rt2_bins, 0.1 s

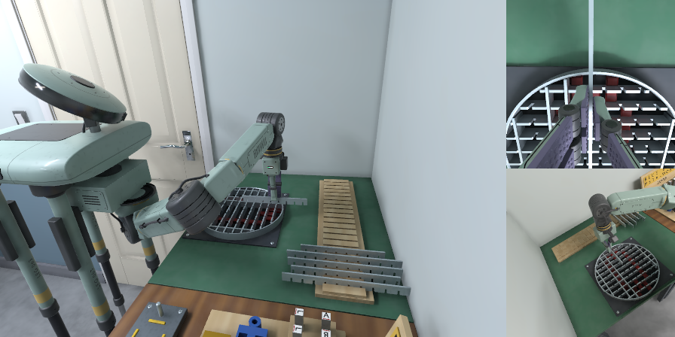R 628 172 963, 1 -1 -100, 1 -100 1, 4. Base. Camera 786 -651 1444, -24 88 -41, 97 23 -7

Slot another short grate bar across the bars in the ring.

0 111 140 128 128 128 128 255 128 128 128
